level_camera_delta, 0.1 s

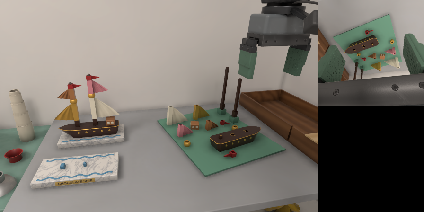R 225 112 423, 0 100 0, -98 0 -18, 94. Base. Camera 1240, 0 41 91, 100 0 0

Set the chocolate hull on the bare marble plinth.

R500500500 B506500531
